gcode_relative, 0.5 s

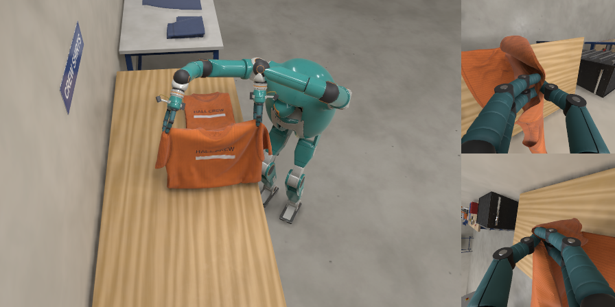R 770 -297 1178, 73 16 -66, -44 -63 -64, 0, tips 0 -4 145, 12 2 147, -12 4 147. L 520 10 1186, 41 24 -88, 76 44 48, 0, tips 0 7 145, 12 -4 147, -12 -2 147. Base. Camera 1743 586 2375, -60 -35 -72, -53 85 3

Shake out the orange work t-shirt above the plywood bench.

T1 G91 G1 X-24.9 Y-19.9 Z-0.3
T2 G91 G1 X-25.4 Y-19.3 Z-0.2
M100 (base) 25.9 19.6 0.0
